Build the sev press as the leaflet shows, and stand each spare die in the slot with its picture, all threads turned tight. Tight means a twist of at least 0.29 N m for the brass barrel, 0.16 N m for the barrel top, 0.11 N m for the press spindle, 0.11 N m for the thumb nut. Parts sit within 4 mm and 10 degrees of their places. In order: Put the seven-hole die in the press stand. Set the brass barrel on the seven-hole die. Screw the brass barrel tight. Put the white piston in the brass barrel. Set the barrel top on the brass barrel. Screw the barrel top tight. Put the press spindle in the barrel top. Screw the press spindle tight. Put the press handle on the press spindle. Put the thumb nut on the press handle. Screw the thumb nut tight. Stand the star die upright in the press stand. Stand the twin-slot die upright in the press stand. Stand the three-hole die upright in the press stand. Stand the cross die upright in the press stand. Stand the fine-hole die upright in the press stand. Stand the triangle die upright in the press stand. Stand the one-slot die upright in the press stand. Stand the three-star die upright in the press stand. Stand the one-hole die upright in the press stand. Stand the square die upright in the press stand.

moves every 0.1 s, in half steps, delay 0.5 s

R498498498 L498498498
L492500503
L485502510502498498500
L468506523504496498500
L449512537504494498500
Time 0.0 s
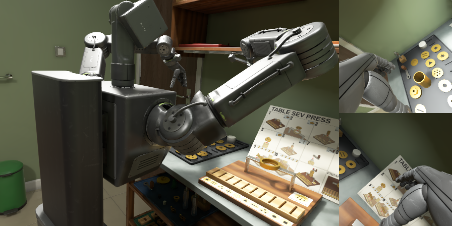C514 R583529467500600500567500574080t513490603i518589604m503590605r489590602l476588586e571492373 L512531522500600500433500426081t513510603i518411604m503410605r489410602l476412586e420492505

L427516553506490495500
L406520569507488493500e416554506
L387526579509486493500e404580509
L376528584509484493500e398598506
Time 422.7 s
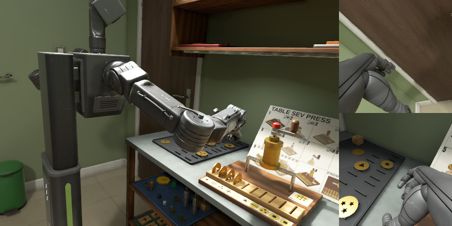C514 R566587493469590531574503568035t513507595i513572595m505536562r492534555l482533550e520549403 L383535641516594530456534417081t513510603i518411604m503410605r489410602l476412586e329537554

R493528651480500482500
R492542649480500482500
R494552643480498482500
R493556631482498482500
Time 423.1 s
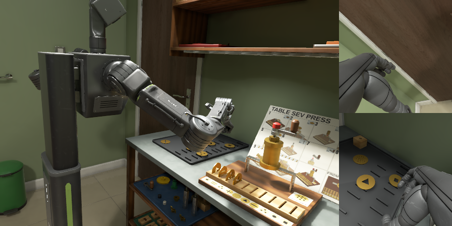C514 R565588520477595520574503568037t513506595i512573596m505536563r492534555l482533550e527558428 L383536641516594530456534417081t513510603i518411604m503410605r489410602l476412586e329537554

R493554613484498483500
R494544587489500487500
R496532561491500491500
R497520534
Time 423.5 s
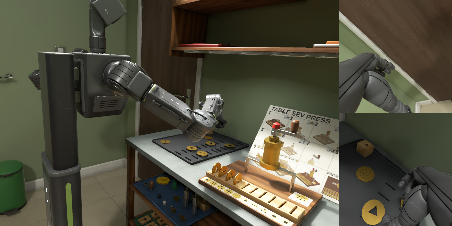C514 R565592545486599509574504567037t513505595i512573596m505536563r492534555l482533550e528559455 L383536641516594530457534417081t513510603i518411604m503410605r489410602l476412586e329537554

R499510514498500496500
hold
hold
hold
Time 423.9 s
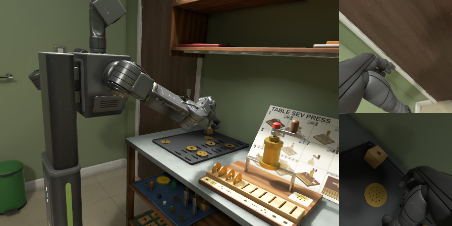C514 R564601566495600500574504568037t513505595i512573596m505536563r492534555l482533550e521555479 L383536641516594530457534417081t513510603i518411604m503410605r489410602l476412586e329537554

hold
hold
R498506496
R498516496
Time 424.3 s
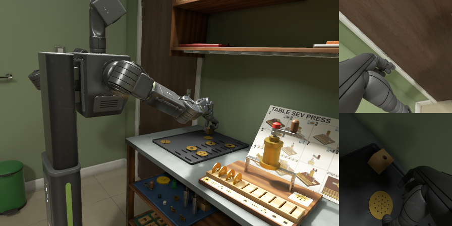C514 R564603570497600497574504568037t513505595i512573596m505536563r492534555l482533550e518553486 L383536641516594530456534417081t513510603i518411604m503410605r489410602l476412586e329537554

R498532496
R500542496
R500544496
R498538496
R498526496
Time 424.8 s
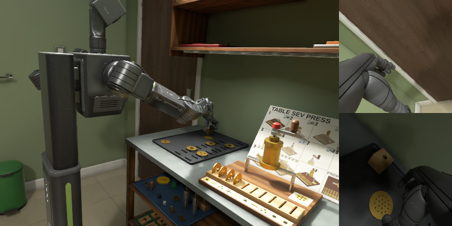C514 R564604570497600497574504568037t513505595i512573596m505536563r492534555l482533550e518553486 L383536641516594530456534417081t513510603i518411604m503410605r489410602l476412586e329537554

R500516496
hold
hold
hold
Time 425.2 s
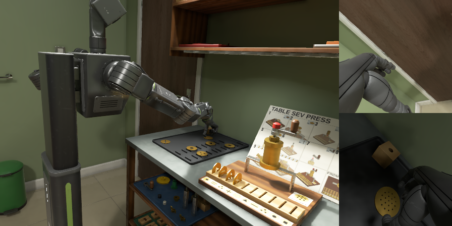C514 R564611570497600497574504568037t513505595i512573596m505536563r492534555l482533550e516554488 L383536641516594530456534417081t513510603i518411604m503410605r489410602l476412586e329537554

hold
hold
hold
Rt500505496i501495497
